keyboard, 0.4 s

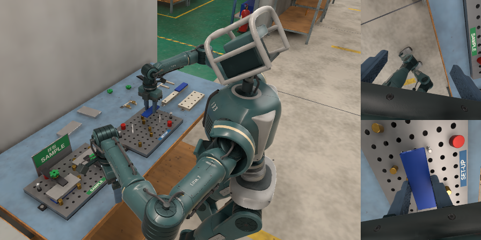R -109 825 1189, 1 100 0, 86 -1 -51, 35. L -186 747 629, 0 100 0, -46 0 89, 110. Base. Camera 941, 3 60 80, 100 -5 0

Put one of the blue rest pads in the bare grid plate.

R> a28 f16 s85 x35
